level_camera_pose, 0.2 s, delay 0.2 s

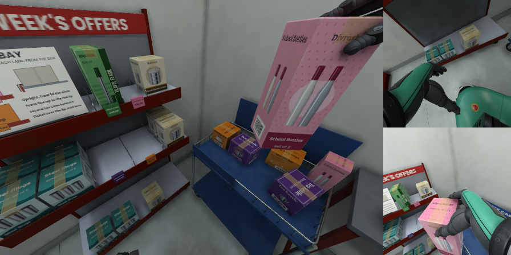R 226 7 248, -76 62 21, 12 -18 98, 86, tips 15 -2 125, 20 102 125, 4 96 126, -13 95 123, -28 105 101. L -257 801 66, 31 95 -3, 71 -25 -66, 96, tips 15 12 123, 21 -106 124, 4 -106 125, -12 -107 122, -28 -104 102. Base. Head 0 36. Camera 1428, 0 61 79, 100 0 0
R557502312424562521512482598086t500500500i500500500m500500500r500500500l500500500 L436700267531595497571475434096t500500500i500500500m500500500r500500500l500500500 B500500500 E500500

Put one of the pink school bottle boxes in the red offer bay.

R556502313424562521512482598072t501532500i498484503m502487499r500496501 L436701267531595496571474434096 B544511573
